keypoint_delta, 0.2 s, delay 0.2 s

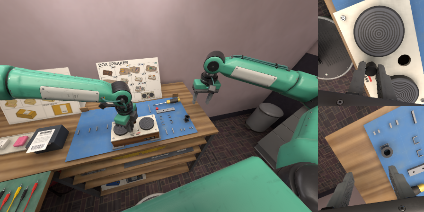R 219 392 437, 0 100 0, -100 0 2, 59. L -141 457 318, -1 100 -2, 27 2 96, 19. Base. Camera 574, 0 70 72, 100 0 0

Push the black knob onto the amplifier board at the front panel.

R500500500 L502500501496500483506501519
